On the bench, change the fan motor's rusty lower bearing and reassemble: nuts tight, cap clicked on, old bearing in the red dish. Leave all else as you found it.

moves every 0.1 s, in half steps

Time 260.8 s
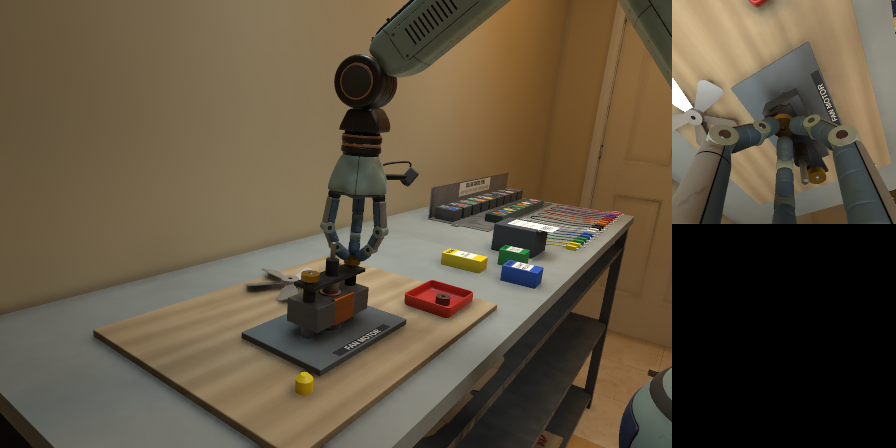C514 R510553434499600501475501403014t500486646i513508646m487508646e575441402

R502508501500622500500
R502508501500622500500
R503508499500622500500t500498501m499498501
R503508499500624500500i500499500
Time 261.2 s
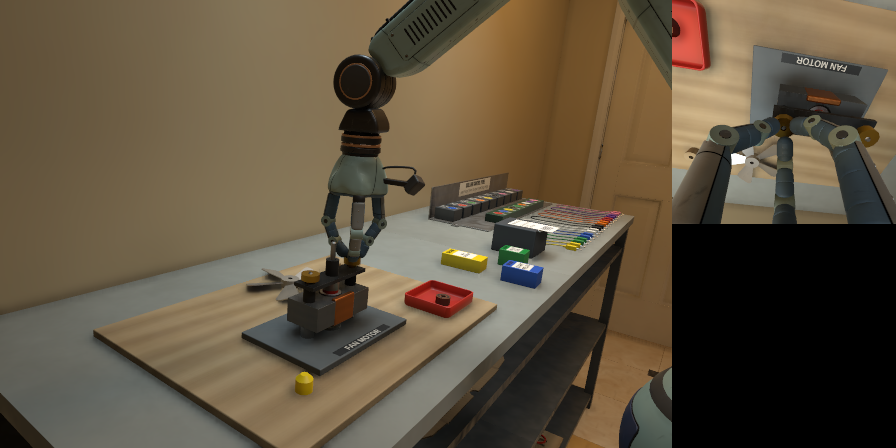C514 R510553434500600501409500459014t500486646i513508646m487509646e575441402

R502508501500622500500t500497501
R503508499501622498500
R503508499501622498500m499497500
R503508499500624500500t500497501
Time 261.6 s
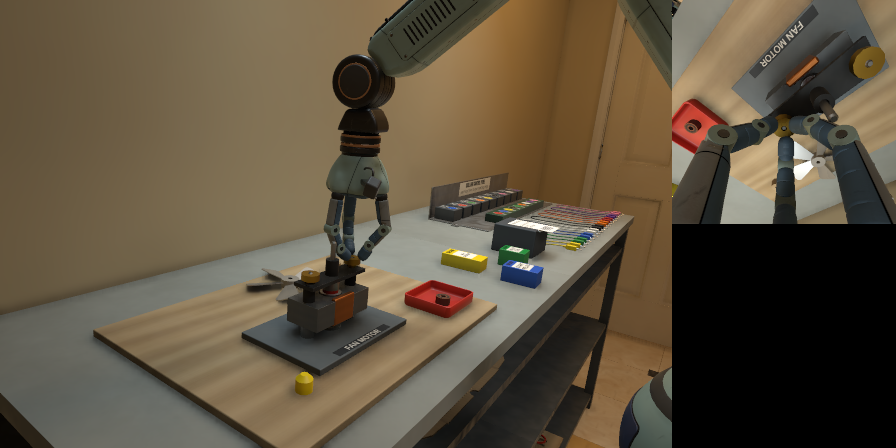C514 R510553434500600501411500545015t500484647i513507646m488510647e575441402

R503508499500620500500t500501500i500500501
R503508499500624500500t500501500m498495501
R503508499500624500500
R503508499500624500500
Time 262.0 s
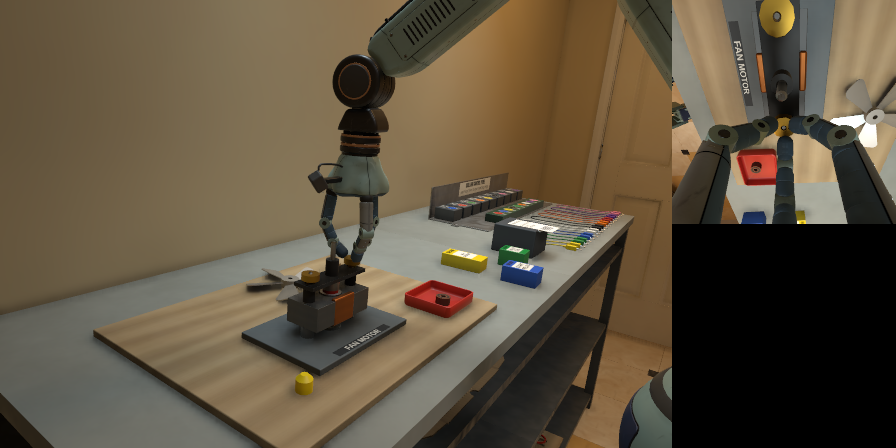C514 R510553434500600501480499598014t500484647i513507647m488509647e575442402

R503508499500624500500m498495500
R503508499500622500500
R502508496500624500500t500501499i499501500
R502508496500624500500i499502500m497496500
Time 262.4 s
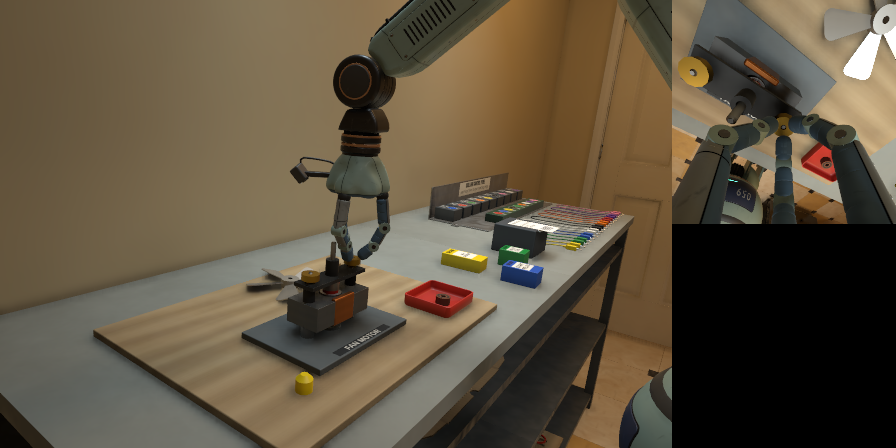C514 R510553434500600500564500577014t500485647i514506647m487507647e575441403

R501508498500624500500
R501508498500622500500m497497500
R501508498500624500500m498498500
R501508498500616500500m498499500
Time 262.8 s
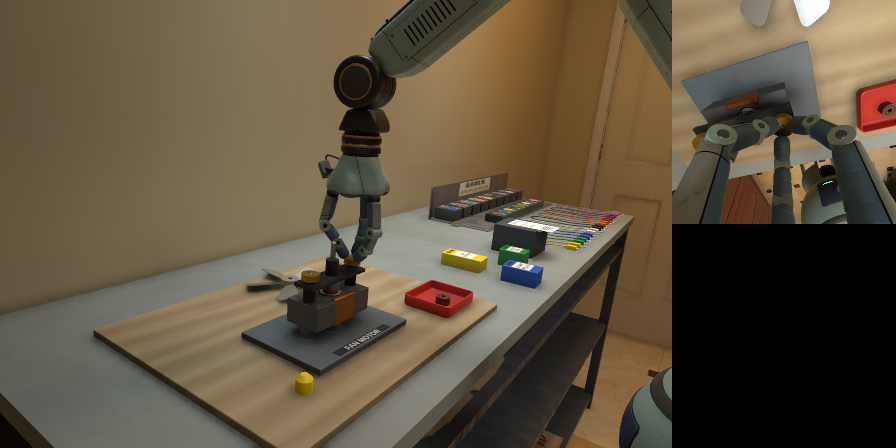C514 R510553434500600500600500510014t500485646i513507646m486505646e575442403

R499508497500574500500i500502500
Ri500503501m499500501
Rm499501501
Rt500500501
R500506500i499503501m499501501
R500502500500502500500m499502501
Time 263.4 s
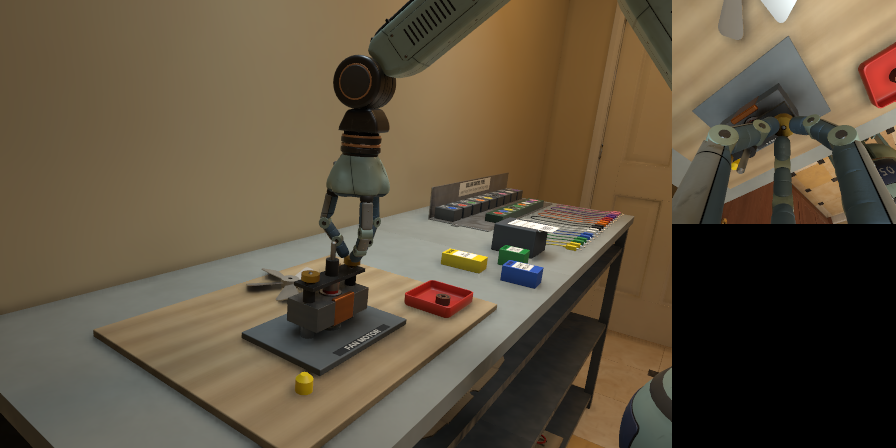C514 R510553434500600500598500478014t500486646i513507647m486506646e575441403

R501496498500494500500
R501496498500452500500m500502501
R500496500498406499500i500499500m501501500
R500498500498384499500
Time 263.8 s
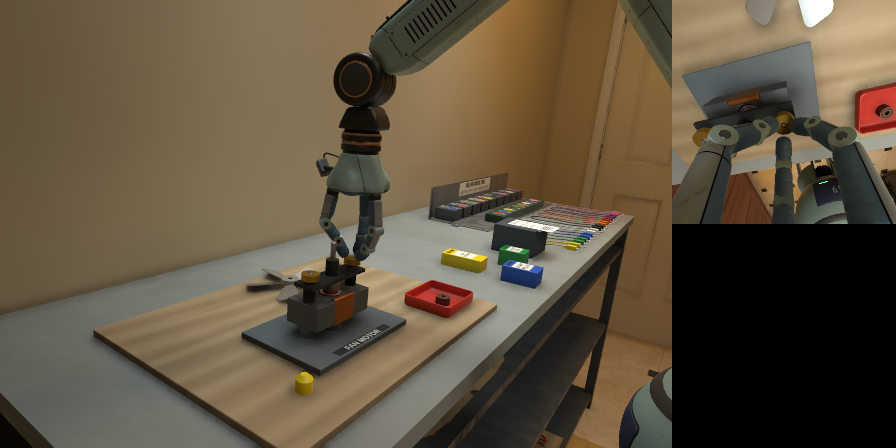C514 R510553434500600500599500514015t500485647i512510647m486508647e575441402

R500500500498382499500i501498499
R500500500498380499500
R500500500500380500500
R500500500500380500500
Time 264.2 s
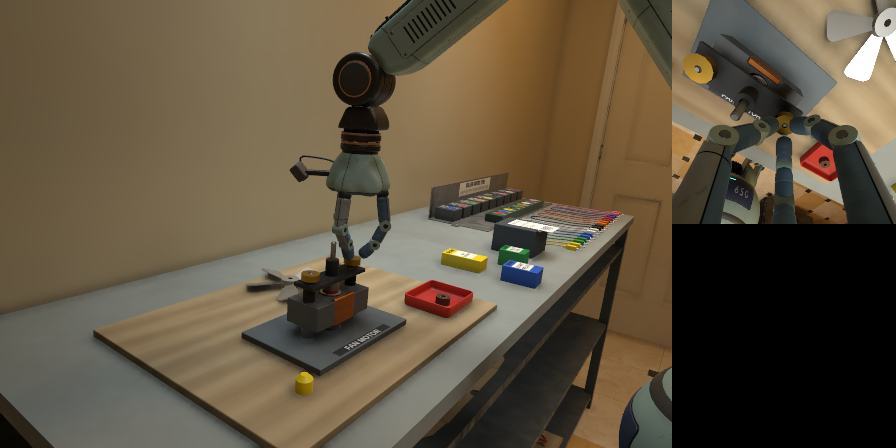C514 R510552434500600500542500591015t500485647i513508646m486508647e575441402

R500500500498380499500
R500500500498380499500
R500500500498380499500
R500500500498378499500
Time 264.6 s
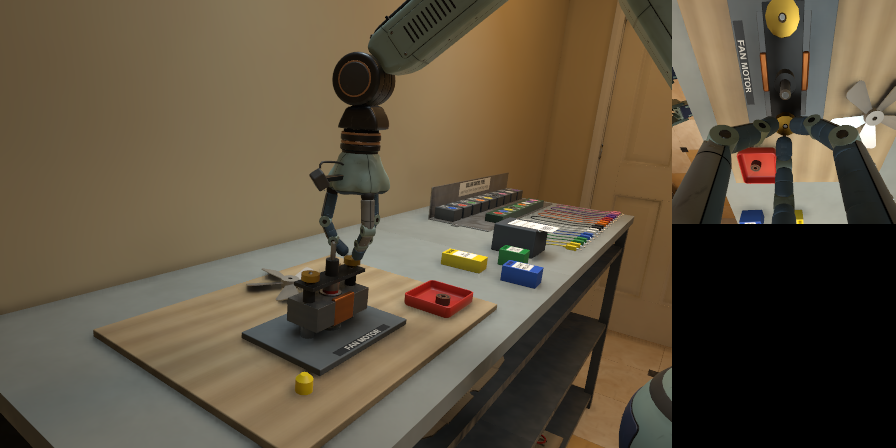C514 R510552434501600500456500590015t500485647i513508646m486508647e575441402

R500502500498378499500
R500502500498378499500
R500500500500380500500
R500500500500380500500
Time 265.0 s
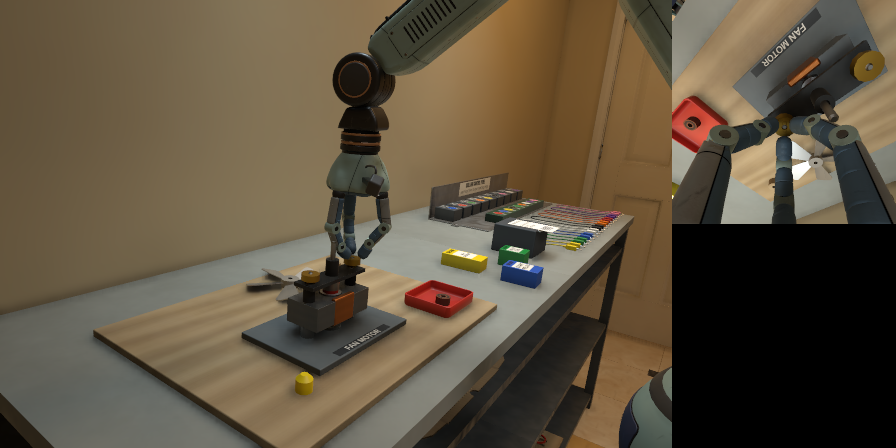C514 R510553434501600501405500532015t500485647i513508646m486508647e575441402

R500500500498380499500
R500500500498378499500
R500500500498378499500
R500500500500378500500
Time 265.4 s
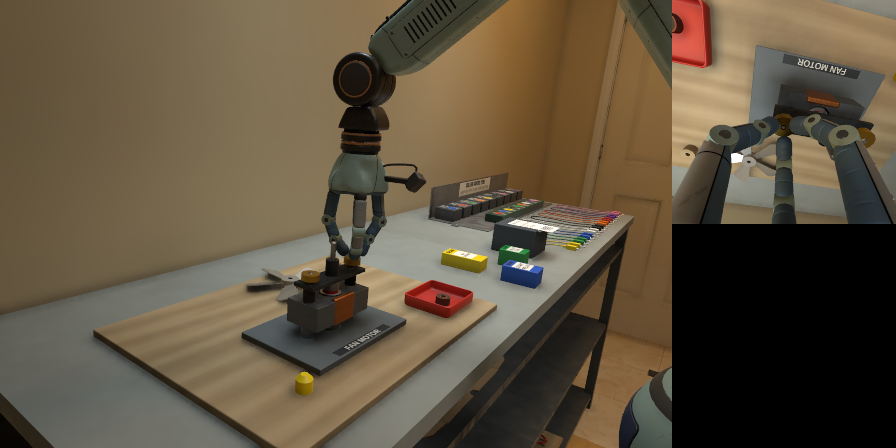C514 R510553434500600500416500445015t500485647i513508646m486508647e575441402

R500500500500382500500
R500500500500382500500
R500500500498380499500
R500500500499378497500
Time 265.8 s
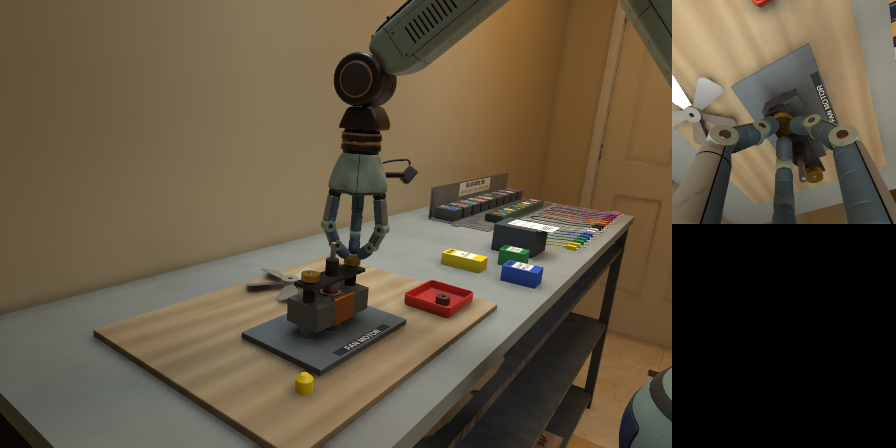C514 R510552434500600500501500400015t500485647i513508646m486508647e575441402

R500502500500380500500
R500502500500380500500
R502500501500388500500
R500506500500428500500
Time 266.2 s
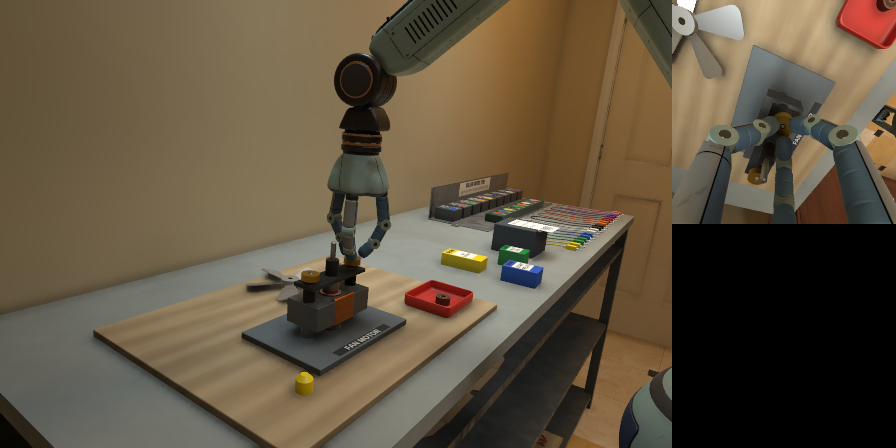C514 R510553434500600501570500428015t500485647i513508646m487508647e575441402

R500512500500482500500
R500510500500546500500
R500508500500596500500t500499500
R502508501500616500500
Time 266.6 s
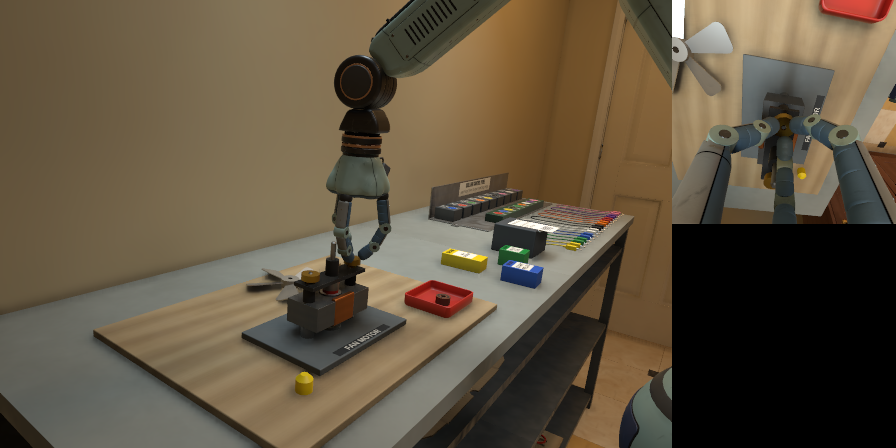C514 R510553434499600501542501409014t500486646i513508646m487509647e575441402

R502508501500622500500m500498499
R500508500500624500500t500498501m499498500
R500508500501624498500m499497500
R502506501501624498500
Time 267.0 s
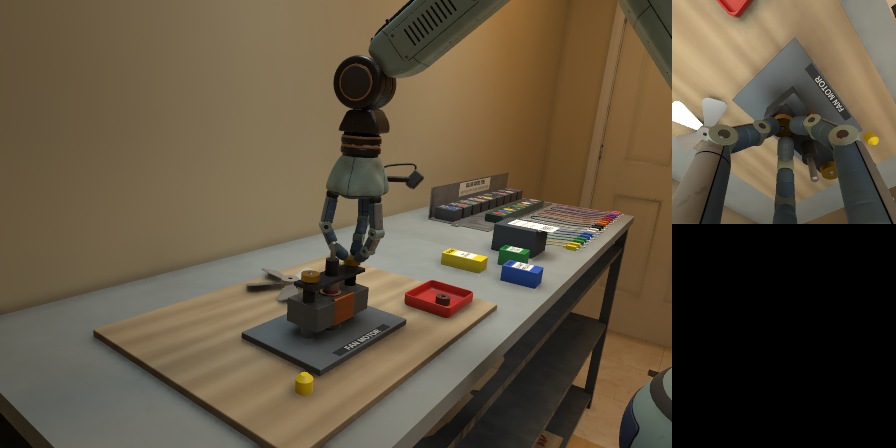C514 R510554434500600501465501406014t500486646i513508646m487509646e575441402

R502506501500624500500i499500501m499496500
R502506501500622500500t500497501
R502506501500622500500
R502508501500624500500m499495500
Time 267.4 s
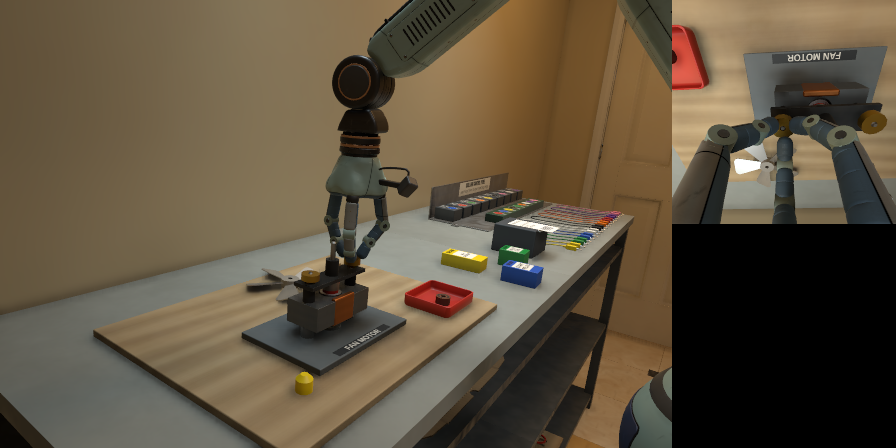C514 R510553434500600501402500480014t500485646i513507647m487509647e574442402

R504508502500624500500t500498501
R504508502501622498500
R504508500501622498500i500501500
R503508499501622498500t500501500
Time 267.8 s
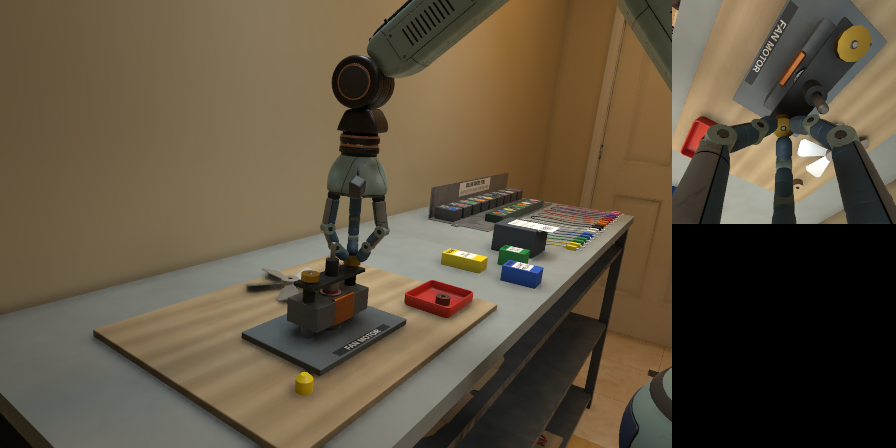C514 R510553434500600500423500564015t500484647i513507647m487508647e574442403

R503508499500622500500
R503508499500624500500m500496500
R503508499500626500500
R503508499500624500500
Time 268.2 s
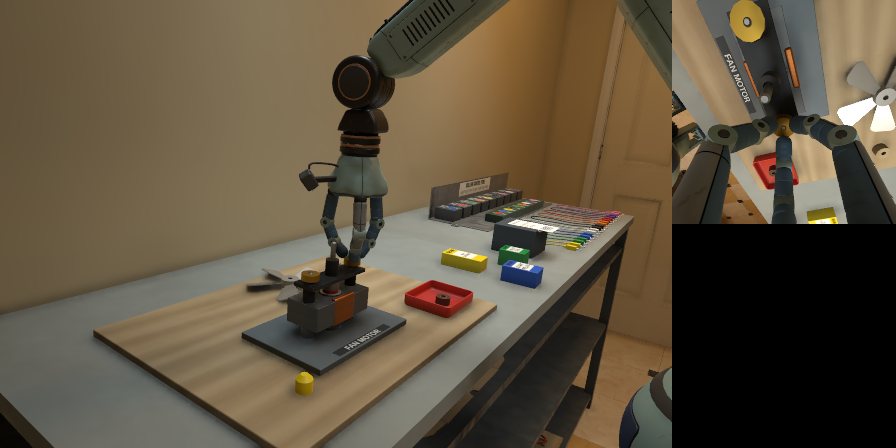C514 R510553434500600500490500600015t500484647i514507647m487507647e574442403

R504508497500624500500t500501500i499501500
R502508496500624500500
R501508498500624500500
R501508498500624500500t500501499
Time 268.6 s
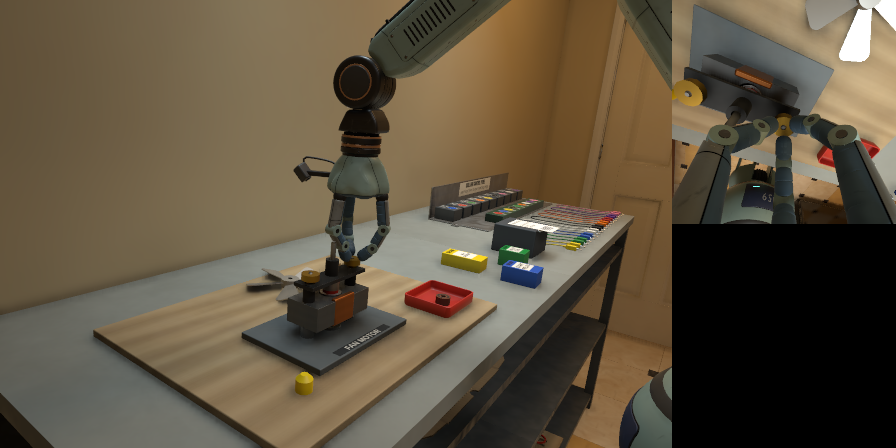C514 R510553434500600500579500561014t500485647i514507647m487507647e575442403

R501508498500622500500i498501500
R501508498500624500500
R499508497500616500500m499498500
R499508497500574500500
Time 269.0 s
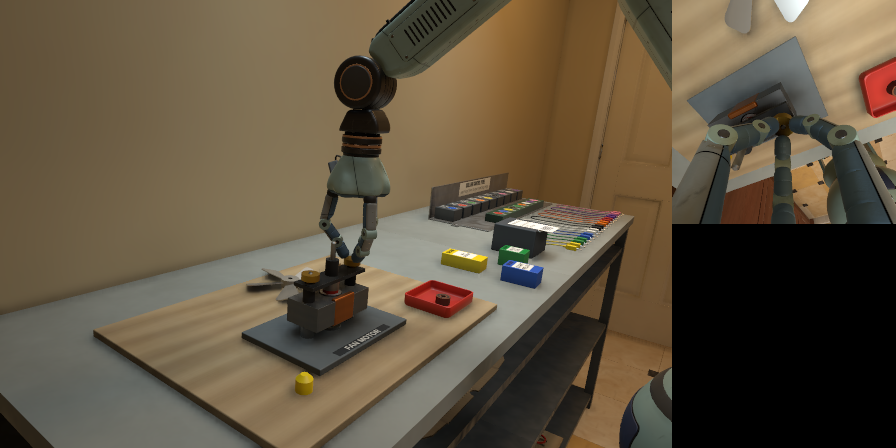C514 R510554434500600500599500483013t500485646i514507647m487506646e575442403

R498508499500528500500m499499500
Ri498502499
Rm499500500
R500506500500502500500
R500502500t500500501i498501500
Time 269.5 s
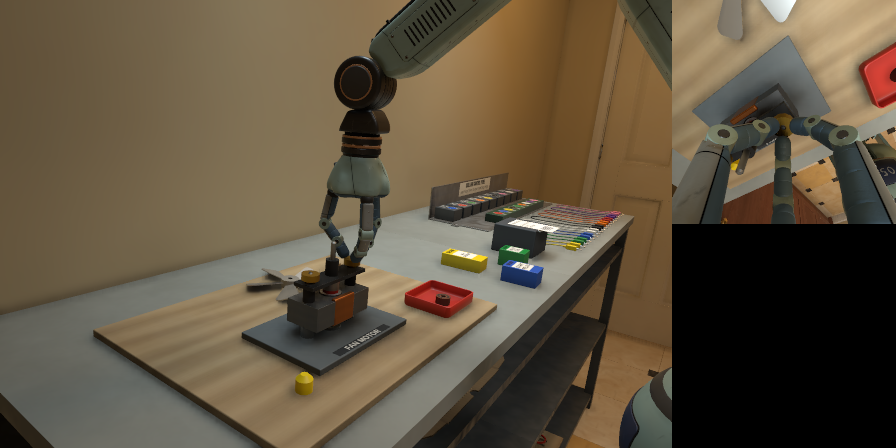C514 R510554434500600500597500478013t500486646i512508646m487506646e575442403

R500496500500494500500
R500494500500452500500t500499501i500499501m500501501
R500494500500406500500i501499500
R501498498498384499500
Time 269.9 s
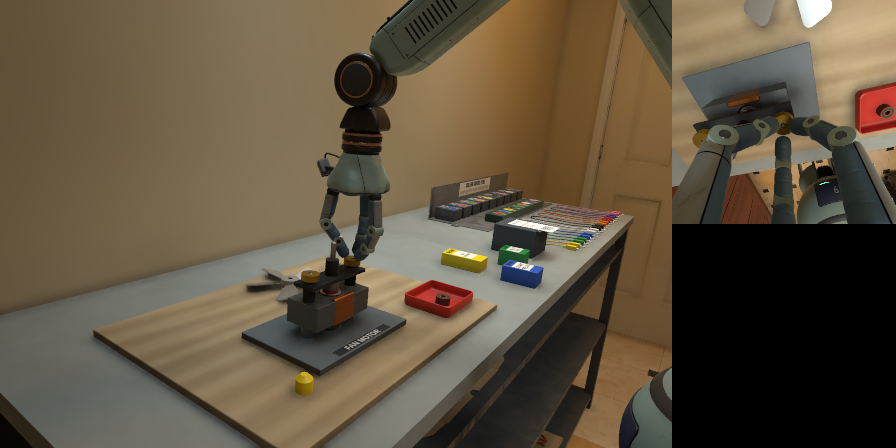C514 R510553434500600500599500513014t500485647i512508647m486507647e575441402

R500500500499380497500
R500500500498380499500
R500500500498380499500
R500502500500380500500
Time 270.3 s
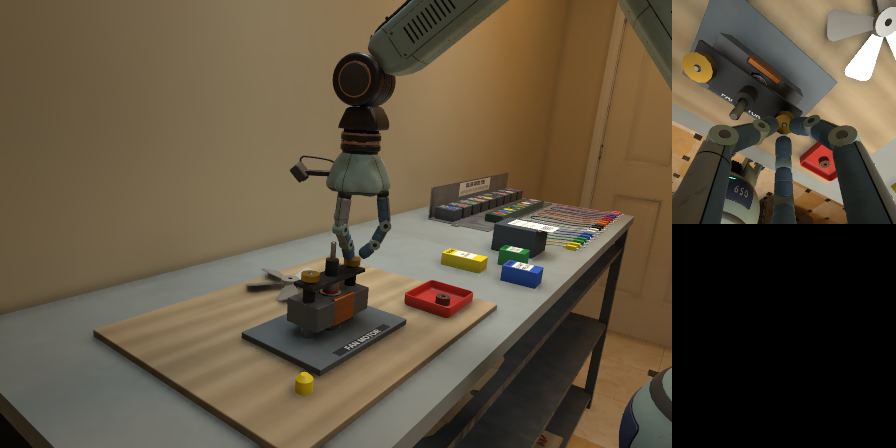C514 R510553434501600500542500591014t500485647i513508646m487507647e575441402

R500502500500382500500
R500500500498380499500
R500500500498380499500
R500500500498380499500
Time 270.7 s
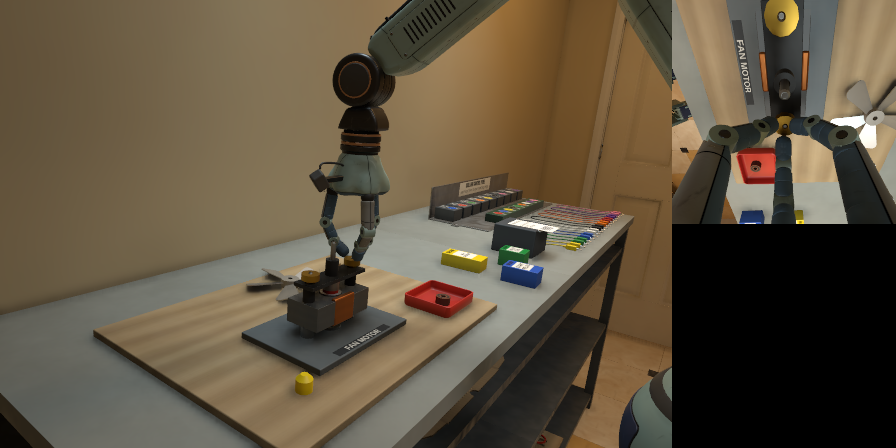C514 R510553434501600500457500590014t500485647i513508646m487507647e575441402

R500500500498380499500
R500500500498378499500
R500500500498378499500
R500500500500378500500
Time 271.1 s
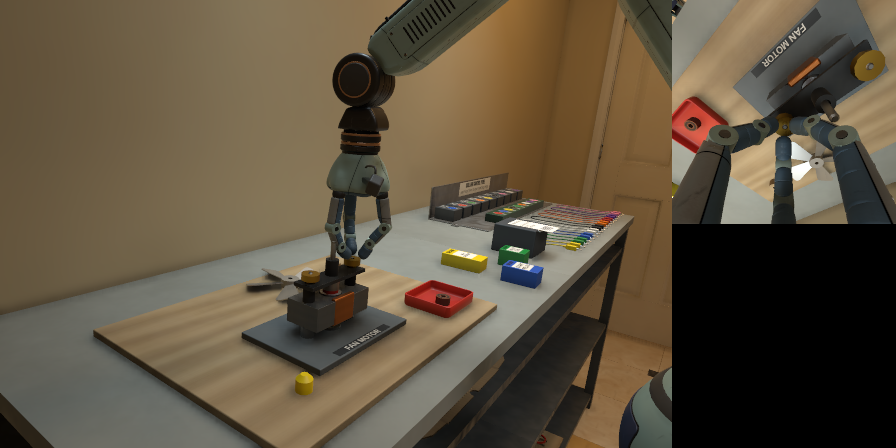C514 R510553434501600500402501521014t500485647i513508646m487507647e575441402

R500500500500380500500
R500502500498382499500
R500502500498378499500
R500500500500380500500
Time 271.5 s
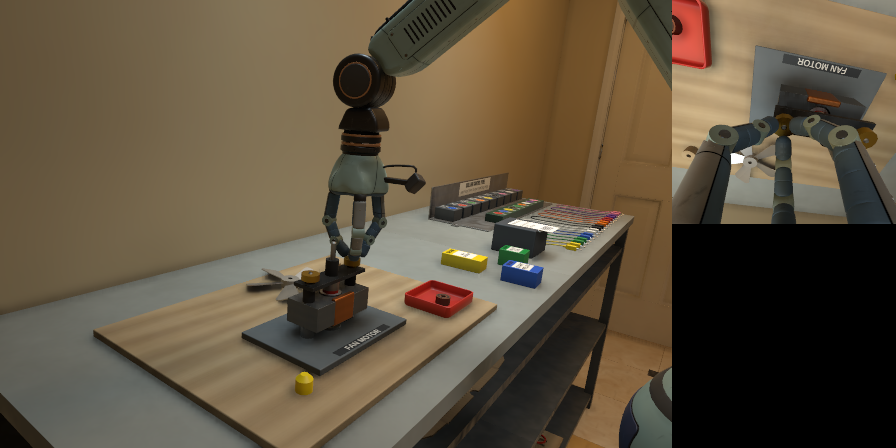C514 R510553434500600500422500437014t500485647i513508646m487507647e575441402

R500500500500380500500
R500500500501380498500
R500500500499380497500
R500500500498380499500
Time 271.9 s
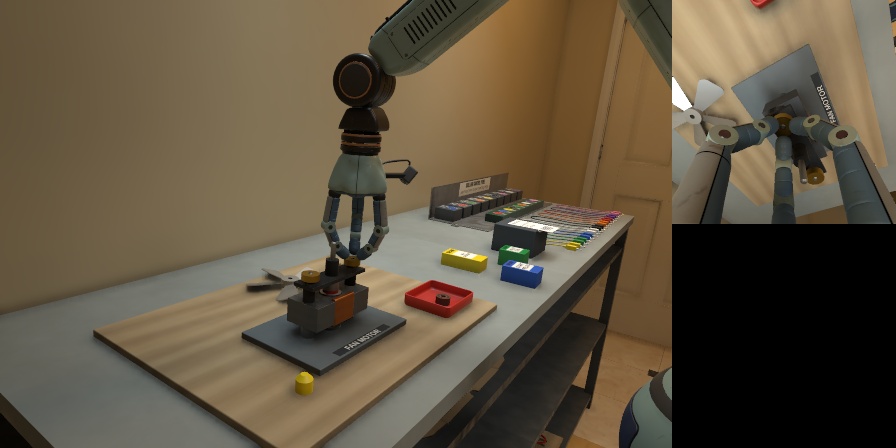C514 R510553434500600501500501400014t500485647i513508646m487507647e575441402

R500500500498380499500
R500500500500380500500
R500502500500388500500
R500506500498428499500
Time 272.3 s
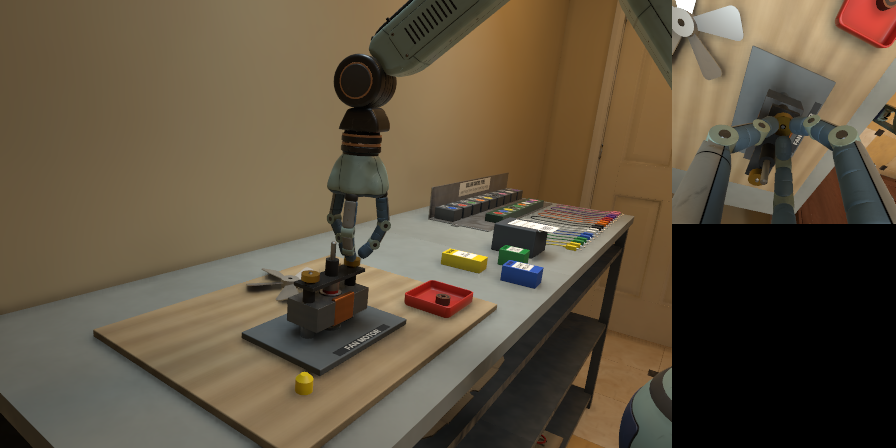C514 R510553434500600501574500432014t500485647i513508646m487507647e575441402

R500510500500482500500
R500508500500544500500
R500508500500594500500
R500508500502618501500
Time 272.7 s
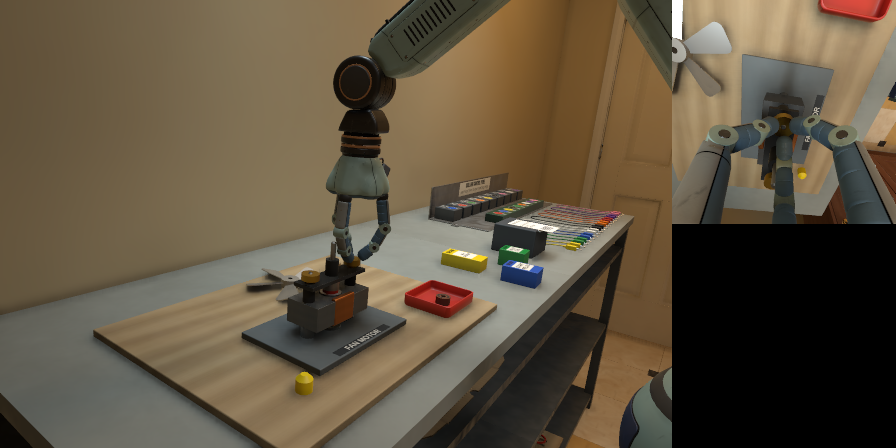C514 R510554434500600501541501409014t500485646i513508646m487508647e575441403

R502508501502624501500
R502508501500622500500t500499500
R502508501500622500500
R502508501500624500500
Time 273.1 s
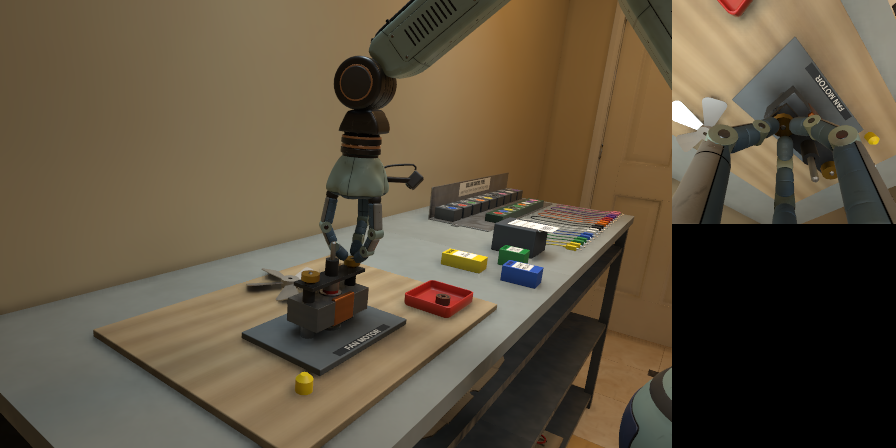C514 R510554434499600501454501411014t500485646i513508646m488508647e575441402

R502508501500626500500m499499500
R502508501501622498500i501499501m499498500
R502508501501622498500
R503508499500622500500t500498501
